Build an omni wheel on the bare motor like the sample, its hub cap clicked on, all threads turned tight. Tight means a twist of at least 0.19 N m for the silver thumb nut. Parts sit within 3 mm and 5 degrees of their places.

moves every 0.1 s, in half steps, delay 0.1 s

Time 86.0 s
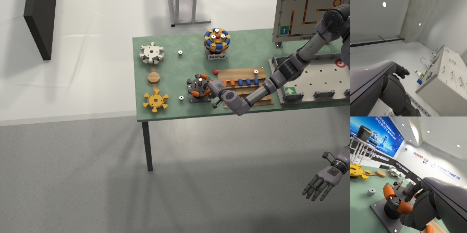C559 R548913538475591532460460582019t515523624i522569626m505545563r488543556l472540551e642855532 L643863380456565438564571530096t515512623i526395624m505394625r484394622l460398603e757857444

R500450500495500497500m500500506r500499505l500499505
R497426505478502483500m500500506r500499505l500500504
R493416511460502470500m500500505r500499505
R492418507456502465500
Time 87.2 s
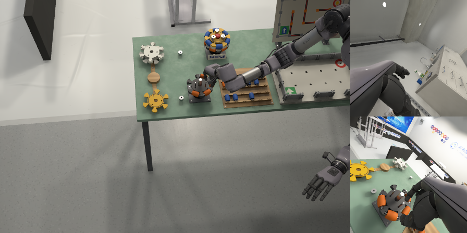C559 R548890539500600500456500590019t515523624i523570626m505544574r489540566l473538559e635851547 L643863380456565438564571530096t515512623i526395624m505394625r484394622l460398603e757857444

B515471500
B514471500
R498498501 B509482500
hold
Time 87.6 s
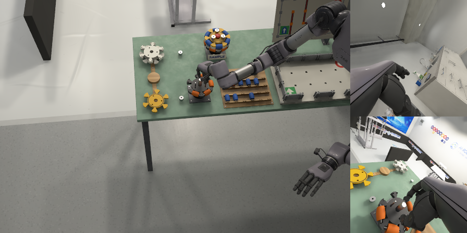C559 R538890544500600501456499590019t515523624i523570626m505544574r489540566l473538559e625851552 L633863385456565438563571530096t515512623i526395624m505394625r484394622l460398603e748857449

hold
hold
hold
hold
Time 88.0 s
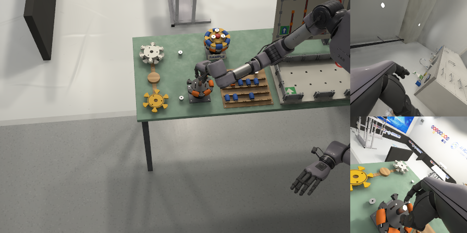C559 R537890544500600500456500590019t515523624i523570626m505544574r489540566l473538559e624851552 L632863386456565438564571530096t515512623i526395624m505394625r484394622l460398603e746857450

hold
R522512512500486500500
R545526524500472500500
R568540540500454500500
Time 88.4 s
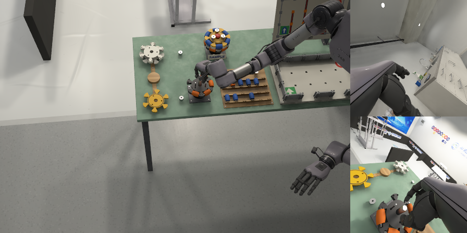C559 R538891545500600500453500588019t515523624i523570626m505544574r489540566l473538559e626852554 L632863386456565438564571530096t515512623i526395624m505394625r484394622l460398603e746857450

R580548545500440500500
R583548548500434500500
R585550548498430499500
R583552548498430499500
